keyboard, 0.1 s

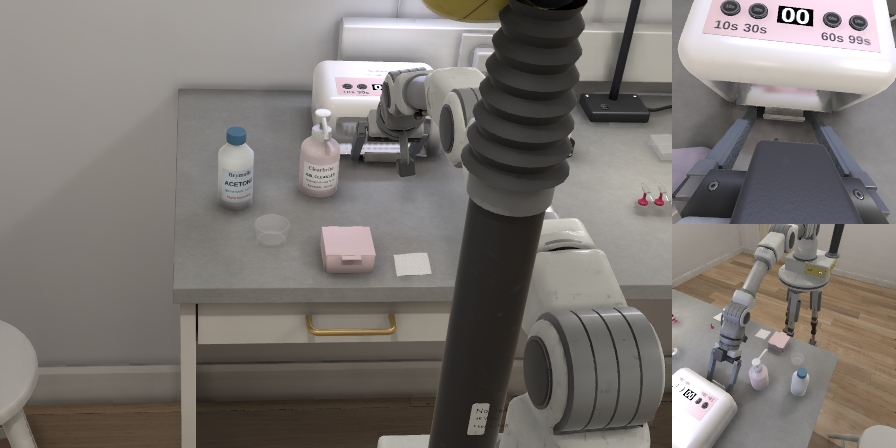R 142 925 1560, -6 79 61, 100 0 9, 80. Camera 944, 4 56 82, 100 -7 0

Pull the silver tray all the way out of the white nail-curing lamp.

> x3
